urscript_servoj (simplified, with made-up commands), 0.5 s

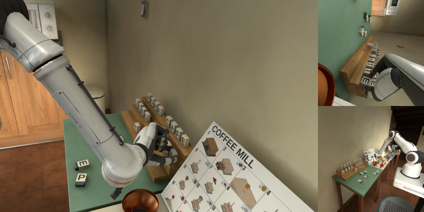R joints 34 50 95 -70 -81 -5, 736 -163 101, 87 9 -49, -4 99 11, 17, tips 21 40 176, 22 94 178, 9 63 95, -14 60 84, -31 58 76. Torso joints 518. Base. Camera 424 -747 620, 36 81 -46, 93 -36 8
servoj([0.5979, 0.8681, 1.6505, -1.2195, -1.4091, -0.0870])
rq_move(223)
set_thumb([0.021, 0.040, 0.176])
set_index([0.022, 0.094, 0.178])
set_middle([0.009, 0.063, 0.095])
set_ring([-0.014, 0.060, 0.084])
set_little([-0.031, 0.058, 0.076])
set_torso([0.518])
set_base([0.000, 0.000, 0.0000])

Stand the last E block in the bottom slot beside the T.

servoj([0.5924, 0.7047, 1.7810, -1.4584, -1.3158, 0.1187])
rq_move(219)
set_thumb([0.022, 0.037, 0.176])
set_index([0.021, 0.094, 0.178])
set_middle([0.009, 0.060, 0.102])
set_ring([-0.014, 0.056, 0.090])
set_little([-0.031, 0.056, 0.083])
set_base([0.000, 0.000, 0.0002])
